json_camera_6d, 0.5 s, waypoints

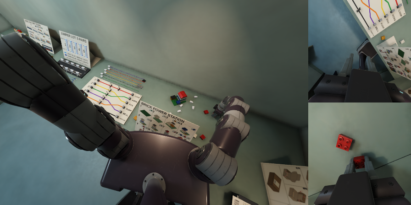R 537 105 987, 1 50 87, 70 -62 36, 30. L -362 32 590, 0 50 87, 95 -27 15, 38. Base. Head 12 60. Camera 927, 0 -50 -87
{"right": {"position": [0.537, 0.105, 0.987], "rotation": [-0.717, -0.601, 0.352, 0.697, -0.623, 0.356], "gripper": 0.030}, "left": {"position": [-0.362, 0.032, 0.590], "rotation": [-0.305, -0.825, 0.476, 0.952, -0.266, 0.149], "gripper": 0.038}, "base": [0.000, 0.000, 0.000], "head": [0.208, 1.047]}

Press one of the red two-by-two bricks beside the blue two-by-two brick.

{"right": {"position": [0.531, 0.088, 0.961], "rotation": [-0.708, -0.607, 0.360, 0.706, -0.616, 0.350], "gripper": 0.000}, "left": {"position": [-0.362, 0.032, 0.590], "rotation": [-0.305, -0.825, 0.476, 0.952, -0.266, 0.148], "gripper": 0.038}, "base": [0.000, 0.000, 0.001], "head": [0.209, 1.047]}
